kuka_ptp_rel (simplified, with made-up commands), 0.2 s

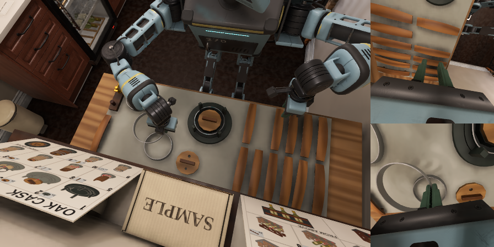R joints 119 31 -88 88 -93 97 -124, 560 -177 108, 0 -10 -99, -2 99 -10, 3. L joints 149 57 -101 118 -69 96 -31, 424 267 233, 0 1 -100, -100 1 0, 28. Torso joints 389. Base. Camera 790 72 929, -31 -19 -93, -27 96 -11

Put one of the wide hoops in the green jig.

R: PTP_REL {A1 0.51, A2 -4.98, A3 0.94, A4 2.34, A5 1.21, A6 1.38, A7 7.93}
R: GRIP(0.0)
L: PTP_REL {A1 0.00, A2 -0.05, A3 0.00, A4 -0.01, A5 0.01, A6 0.00, A7 0.03}
